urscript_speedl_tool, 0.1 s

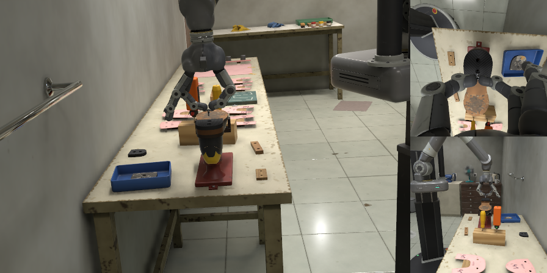R -18 314 1340, 0 100 0, -100 0 5, 1, tips 0 -15 158, 30 100 174, 0 9 160, -30 109 169. Base. Camera 518, -2 28 96, 100 8 0

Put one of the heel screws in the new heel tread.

speedl(in_tool([0.010, -0.007, 0.013, 0.00, 0.00, 0.00]), a=5)
rq_move(255)
set_thumb([0.000, 0.000, 0.000])
set_index([0.000, 0.000, 0.000])
set_middle([0.000, 0.000, 0.000])
set_ring([0.000, 0.000, 0.000])
set_base([0.000, 0.000, 0.00])
